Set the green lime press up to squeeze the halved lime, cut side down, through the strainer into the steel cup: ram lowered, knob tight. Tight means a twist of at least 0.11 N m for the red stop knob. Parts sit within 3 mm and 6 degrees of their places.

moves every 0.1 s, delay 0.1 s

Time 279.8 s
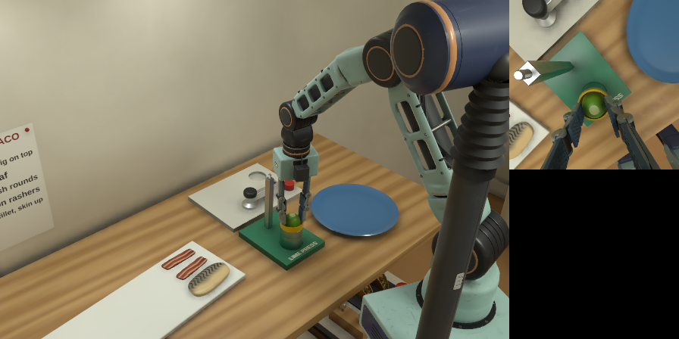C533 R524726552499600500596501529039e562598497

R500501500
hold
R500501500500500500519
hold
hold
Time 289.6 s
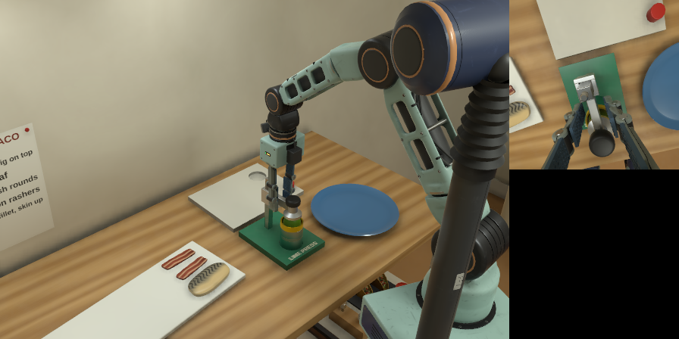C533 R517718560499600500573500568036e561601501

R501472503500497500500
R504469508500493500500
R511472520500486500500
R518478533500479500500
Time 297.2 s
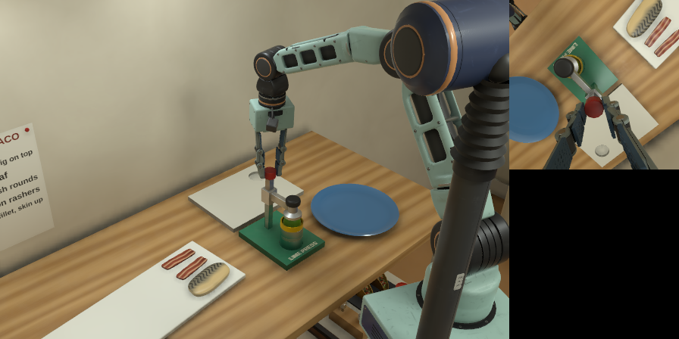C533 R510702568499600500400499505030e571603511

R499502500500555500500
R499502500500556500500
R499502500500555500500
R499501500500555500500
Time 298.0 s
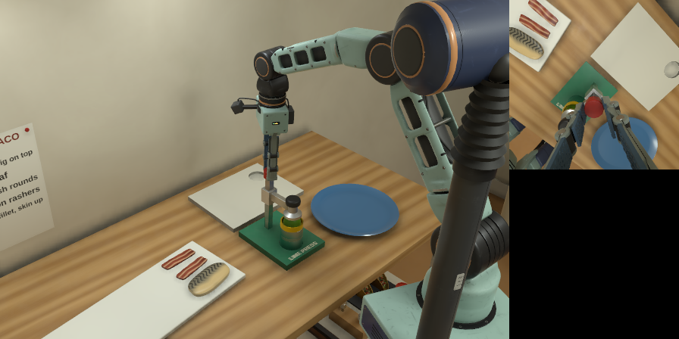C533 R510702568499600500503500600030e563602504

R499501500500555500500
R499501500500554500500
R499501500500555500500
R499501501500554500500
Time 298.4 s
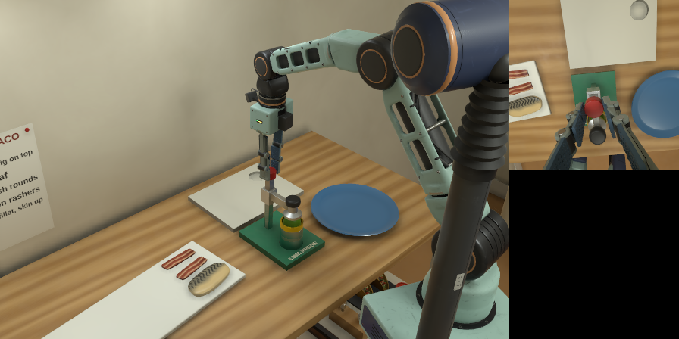C533 R510702568499600500576501564030e559602501

R499501501500554500500
R499501501500555500500
R500501501500554500500
R500501501500555500500
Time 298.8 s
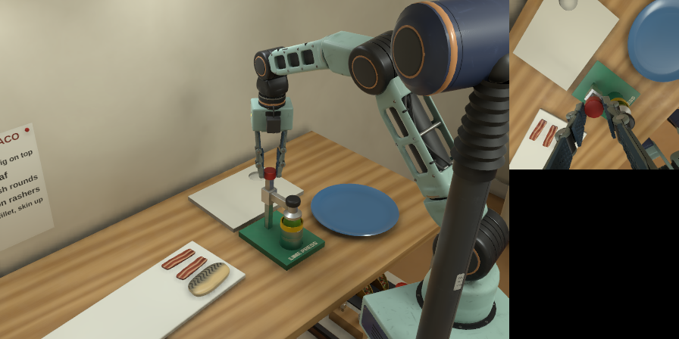C533 R510702568499600500598501478030e555603498

R500501501500555500500e487503491
R500501501500555500500
R500501500500555500500
R500501500500555500500
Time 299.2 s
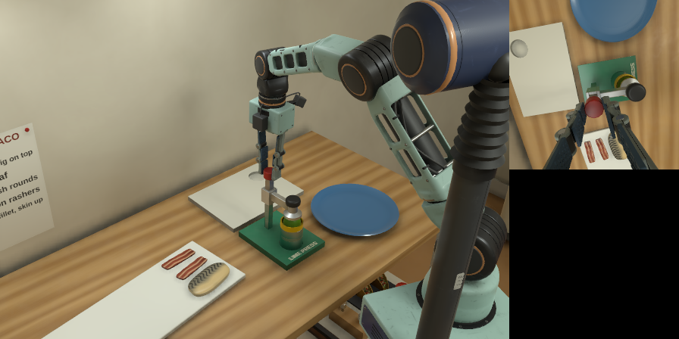C533 R510702568499600500558501419030e550604494

R500501500500554499500
R500500500500555499500
R500500500500555500500
R500500500500552500500
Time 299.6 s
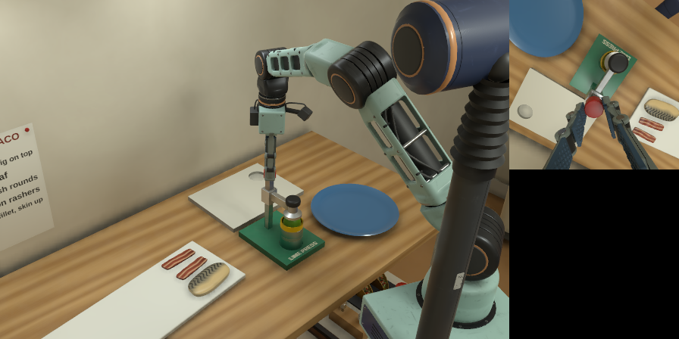C533 R510702568499600500480500402030e545606491

R500500500500546499500
R500500500500534499500
R500500500500520500500
hold
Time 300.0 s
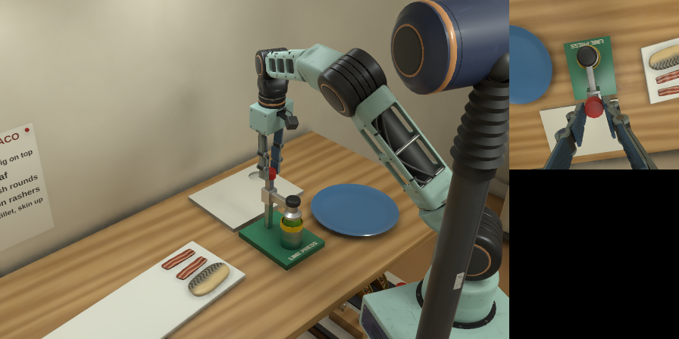C533 R510702568499600500428500431030e542608489

hold
R500500500500500500510
hold
hold
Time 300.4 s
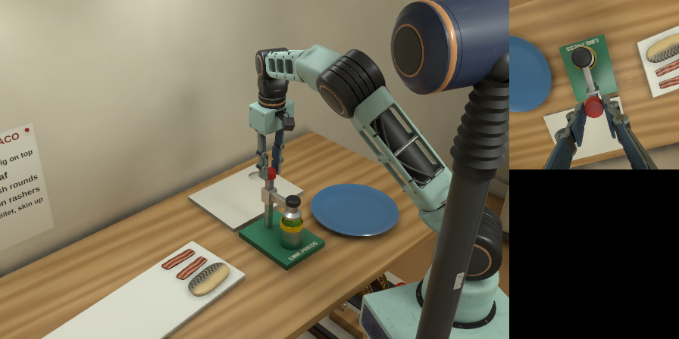C533 R510702568499600501426500433038e542609489

hold
R500500500500498500500e497503499
R500500500500492500500e499502500
R500501500500483500500
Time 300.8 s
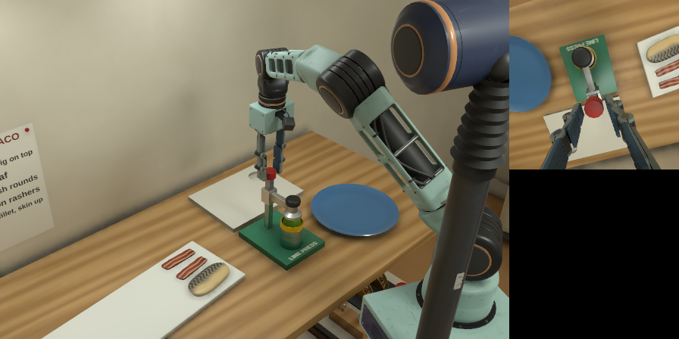C533 R510703568499600501427500431040e541609489

R500500500500468500500
R500500500500455500500
R500500500500449500500
R501500500500447500500
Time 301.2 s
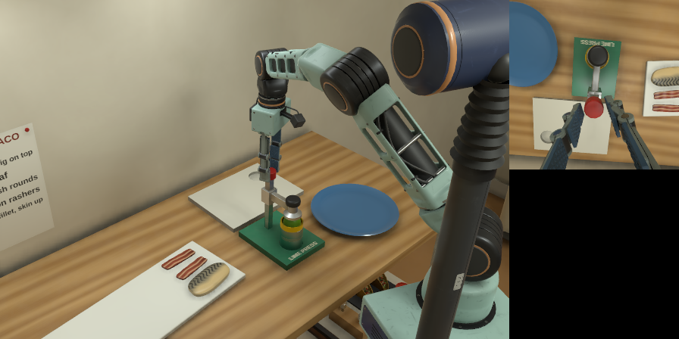C533 R510703568499600500482500402040e546607491

R500500500500448500500
R500500500500449500500
R500500500500448500500
R500499500500448500500
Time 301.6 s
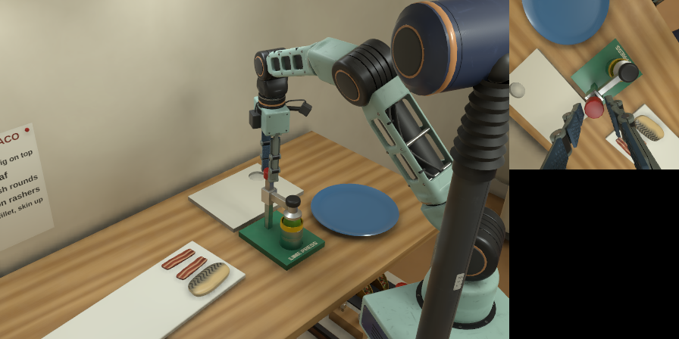C533 R510703568499600500557501417040e551604495

R500500500500447500500
R500500500500448500500
R500500500500448500500e507497506
R500500500500449500500
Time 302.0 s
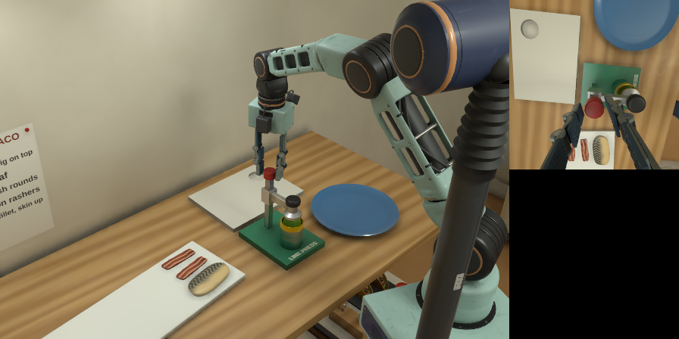C533 R510703568499600501596501473040e555603498

R500501500499448500500
R501500500500448500500
R500500500500449500500
R500500500500448500500
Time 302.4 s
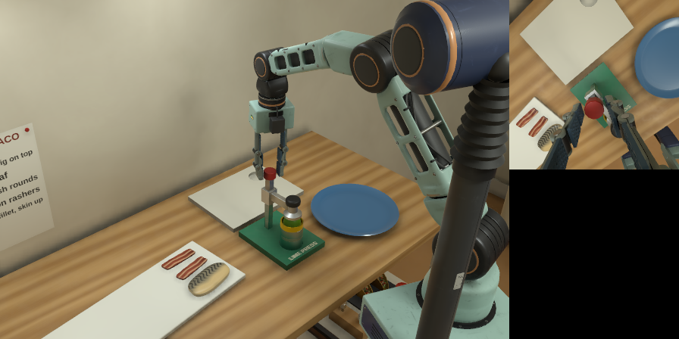C533 R510703568499600501587501549040e559602501

R500500501500448500500
R500500500500448500500
R500500500500448500500
R500500500500448500500
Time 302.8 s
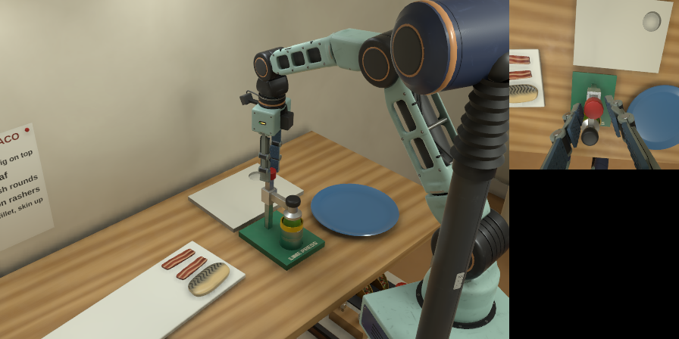C533 R510703568499600500527500596040e563602504

R500500500500448500500
R500500500500449500500e506501505
R500500500500447500500
R499500500500447500500
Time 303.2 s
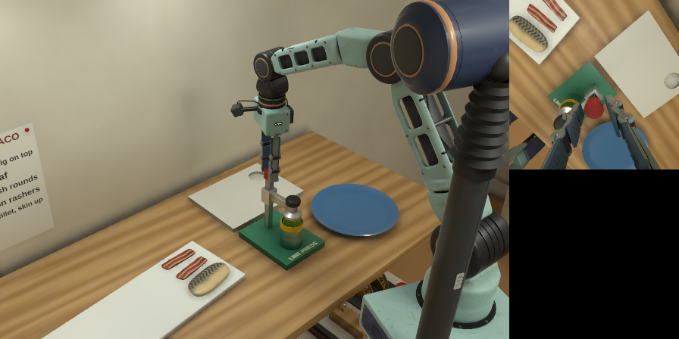C533 R510703568499600500450499587040e566602507

R500500500500449500500
R500500500500448500500
R500500500500448500500
R500500500500448500500
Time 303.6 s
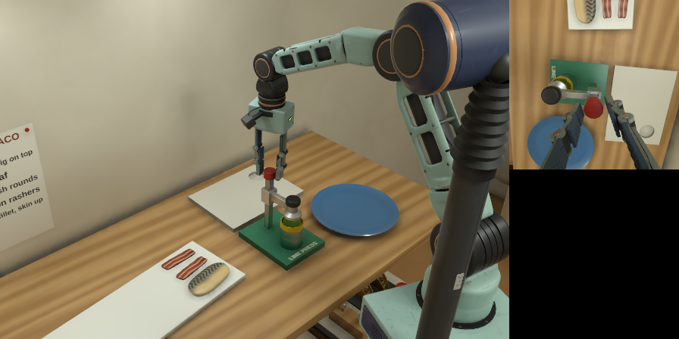C533 R510703568499600500401499516040e570603511

R500500500500449500500
R500500500500450500500
R500500500500457500500
R500500500500467500500
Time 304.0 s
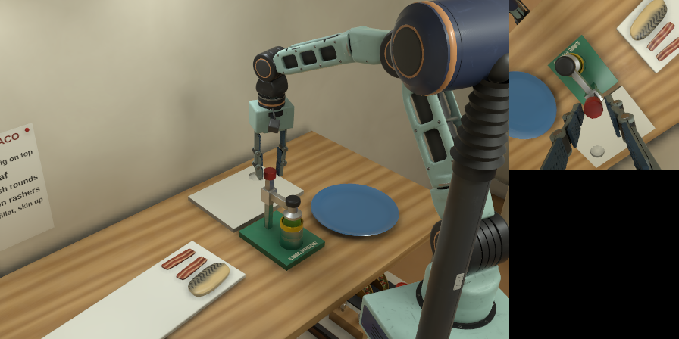C533 R510703568499600500415499447040e574604514

R500500500500481500500
hold
R500500500500499500500
R500500500500500500481
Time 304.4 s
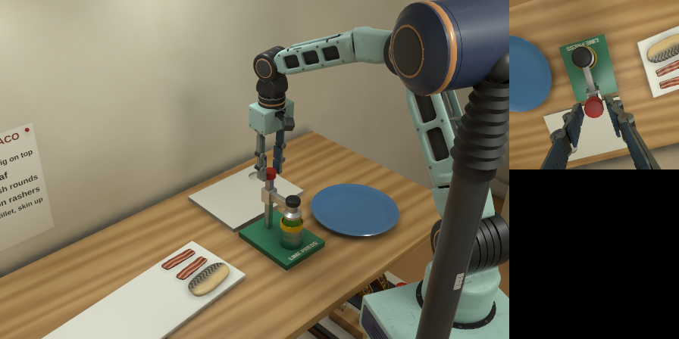C533 R510703568499600500426500433040e575604515

hold
hold
hold
hold
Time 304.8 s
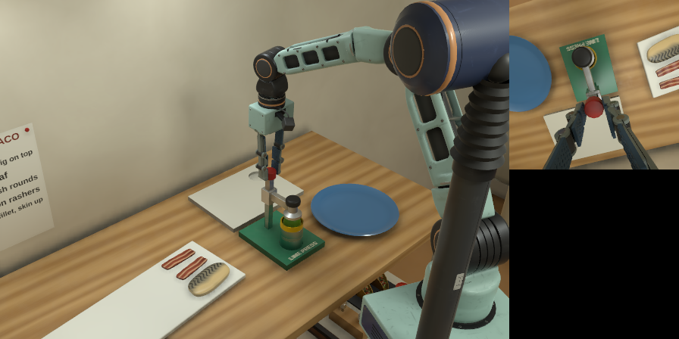C533 R510703568499600500426500433030e575604515

hold
R500500500500502500500
R500500500500514500500
R500500500500528500500
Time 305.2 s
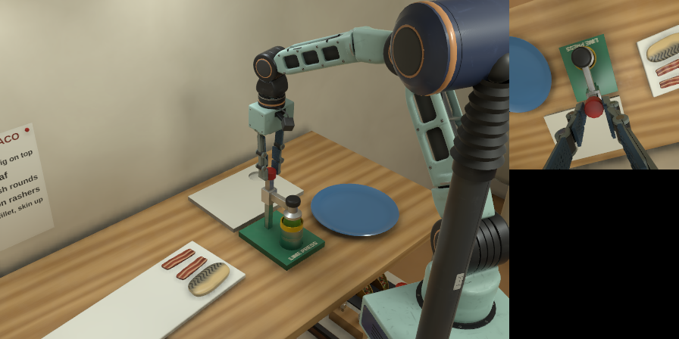C533 R510703568499600500420500440030e574604514

R500500500500541500500e490497491
R500500500500550500500
R500500500500554500500
R500500500500554500500
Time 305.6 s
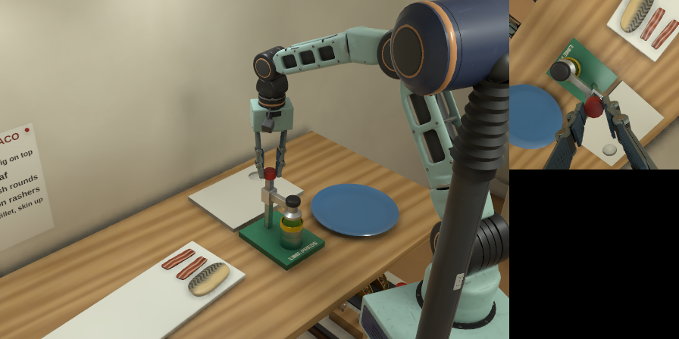C533 R510703568499600500400499505030e570603511

R499500499500555500500
R499500499500555500500
R499500500500556500500
R499500500500555500500
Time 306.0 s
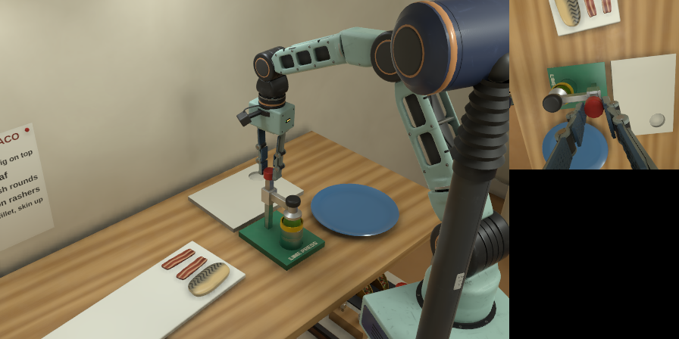C533 R510703568499600500445500583030e567602508

R499500500500555500500
R499500500500555500500
R499500500500556500500
R499500500500555500500
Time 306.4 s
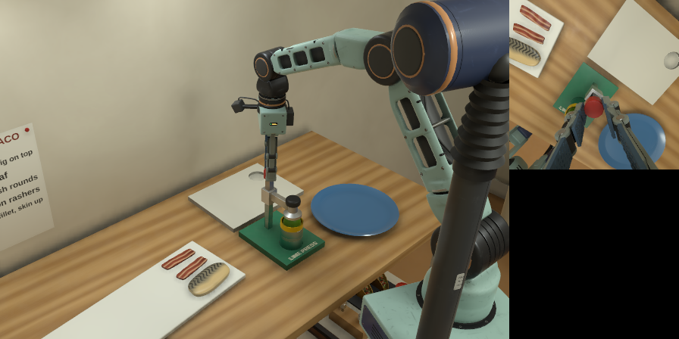C533 R510703568499600500525500597030e563602504

R499500500500554500500
R499500500500554500500e488501490
R499500501500555500500
R499500501500555500500
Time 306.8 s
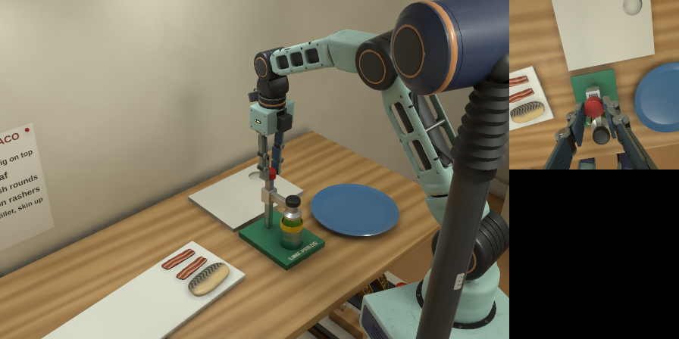C533 R510703568499600500582501557030e558602501

R499500501500554500500
R499499501500555500500
R499499501500554500500
R500499501500554500500
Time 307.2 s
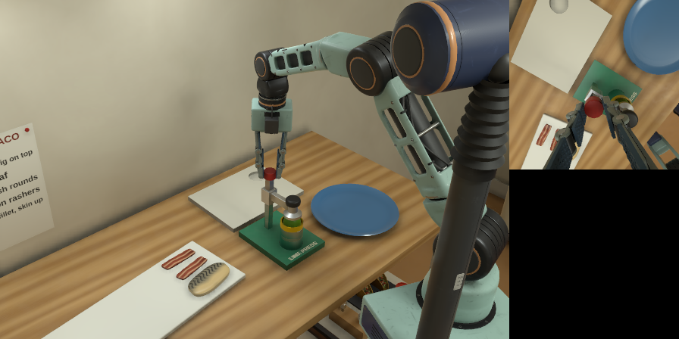C533 R510703568499600500598501479030e555603498

R500499501500555500500
R500499501500554499500
R500499501500555499500
R500499501500555499500
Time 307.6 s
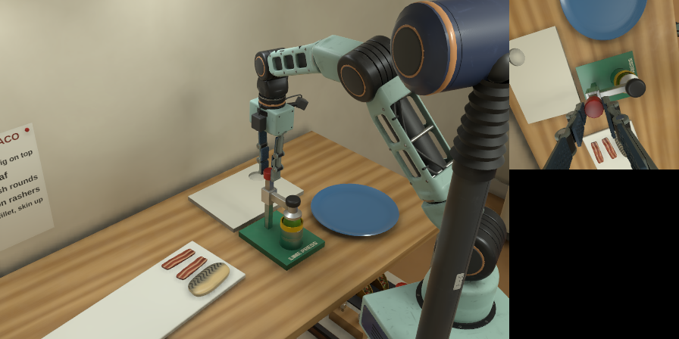C533 R510703568499600500550501413030e550604495

R500499500500555499500
R500499500500554499500e486506491
R501499500500555500500
R501499500500554500500
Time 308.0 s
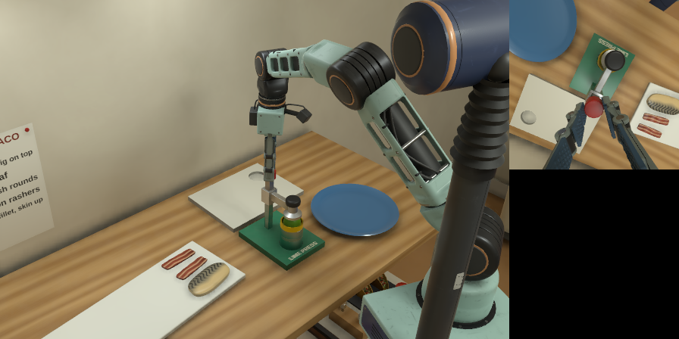C533 R510703568499600500471500404030e545607491

R500499500500546499500
R500499500500535499500
R500499500500519500500
R500499500500507500500
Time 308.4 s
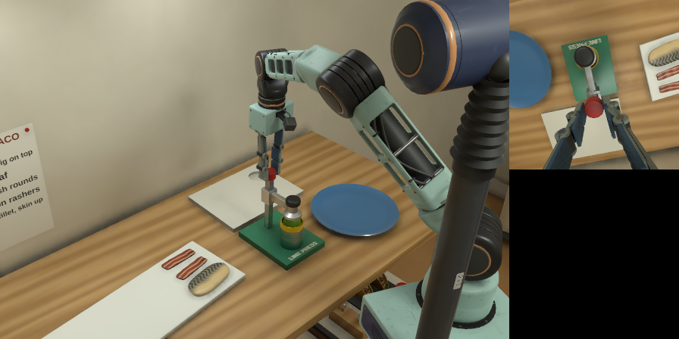C533 R510703568499600501426500432030e542609489

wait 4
R500498499
hold
hold
R500498499500500500511
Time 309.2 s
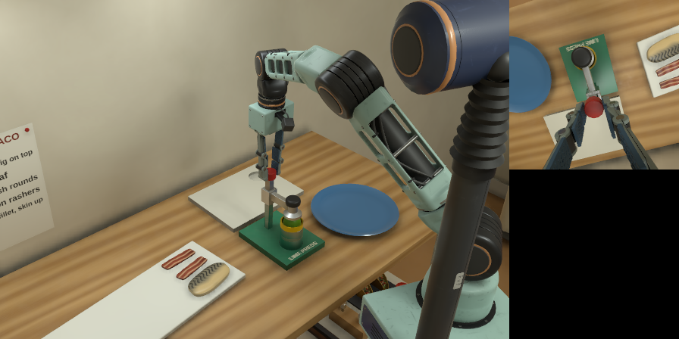C533 R510703568499600501426500433030e542609489

hold
hold
hold
R500501500500495500500
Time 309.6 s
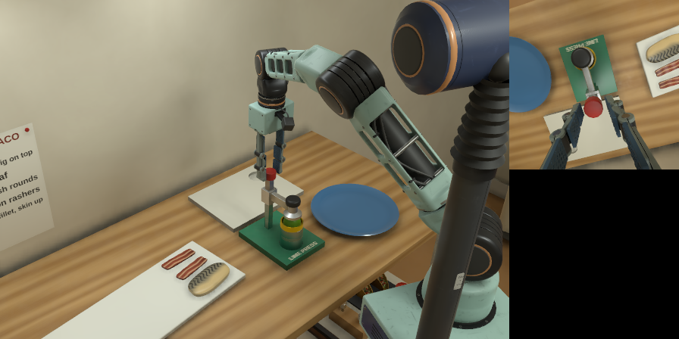C533 R510702568499600501426500433041e542609489

R500501500500488500500
R501501500500476500500
R500501500499461500500
R501500500500451500500e509496506
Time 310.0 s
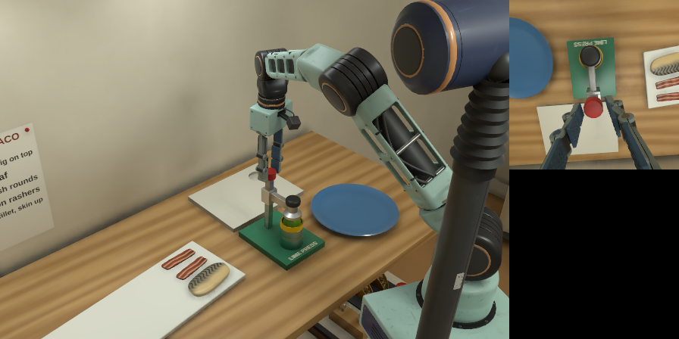C533 R510703568499600500463500407041e544607491

R500500500500448500500
R499500499500447500500
R500499501500449500500
R500500500500448500500
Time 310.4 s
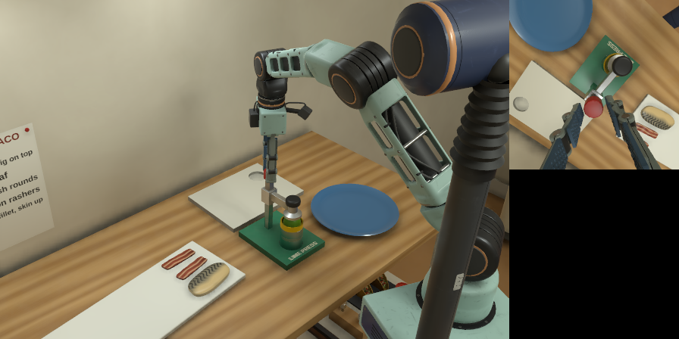C533 R510703568500600501531501405041e549605493

R500500500500448500500
R500500500500448500500
R500500500499448500500
R500500500499448500500
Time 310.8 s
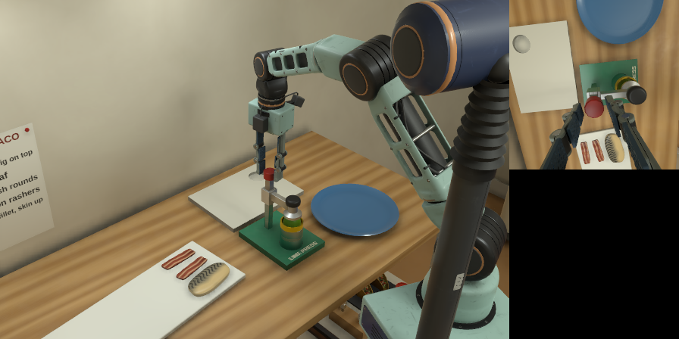C533 R510703568500600500589501455041e553604497

R500499501500448500500
R500499500500448501500
R500500500500448500500
R501501500500448500500e506498505
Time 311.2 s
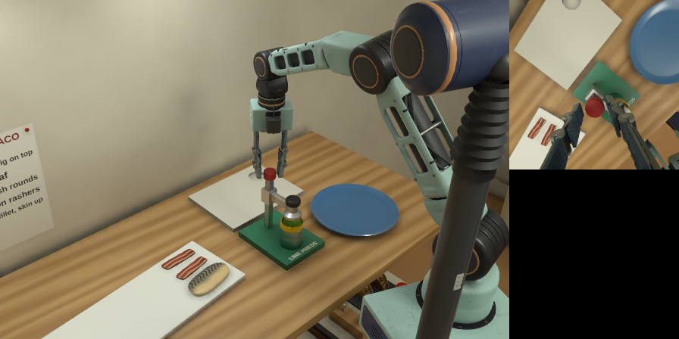C533 R510703568499600500595501531041e558602500

R500500500500448500500
R500500500500448500500
R500500500500448500500
R500500500500448500500
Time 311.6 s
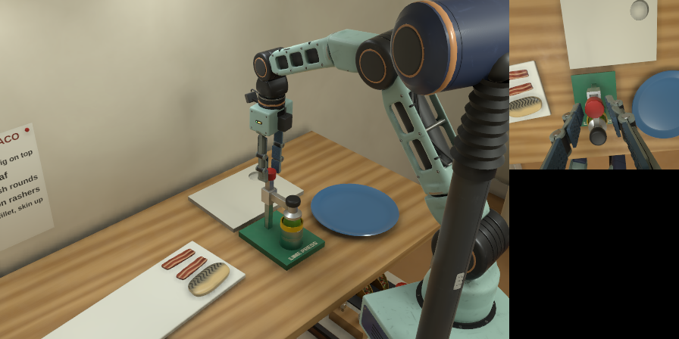C533 R510703568499600500544500590041e561602503

R500500500500449500500
R500500500500448500500
R500500500500448500500
R500500500500449500500
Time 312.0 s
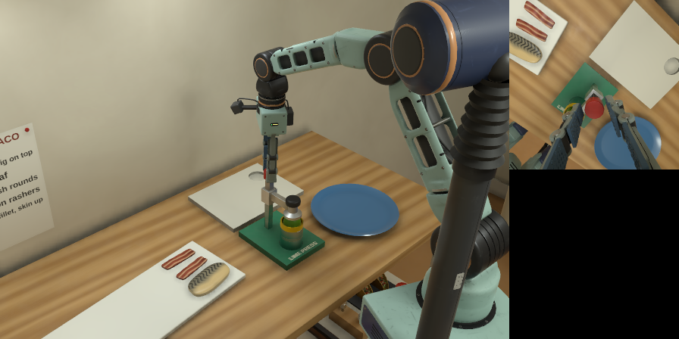C533 R510703568499600500459499591041e565602506

R500500500500449500500
R500500500500448500500
R500500500500449500500
R500500500500449500500
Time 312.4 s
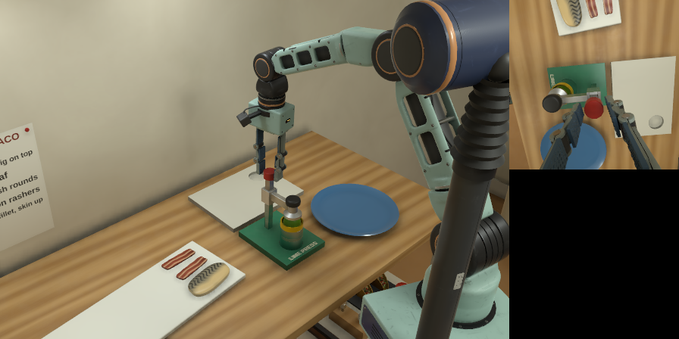C533 R510703568499600500411499545041e569602509

R500500500500448500500e506502506
R500500500500448500500
R500500500500448500500
R500500501500452500500
